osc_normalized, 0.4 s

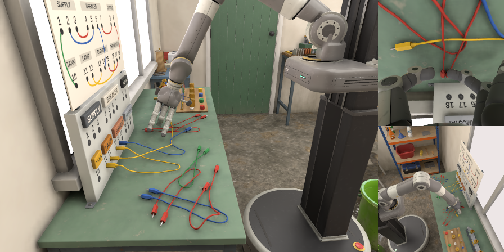R 696 -113 31, 41 1 -91, 8 100 5, 23, tips 0 -24 158, 30 123 158, 0 22 160, -30 124 157. Camera 623 925 479, -5 -91 -41, -100 8 -4

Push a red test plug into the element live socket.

[0.015, -0.001, -0.091, 0.000, 0.000, 0.000, 0.77, 0.000, 0.002, -0.005, 0.000, -0.005, 0.005, 0.000, -0.013, -0.007, 0.000, -0.001, 0.007]
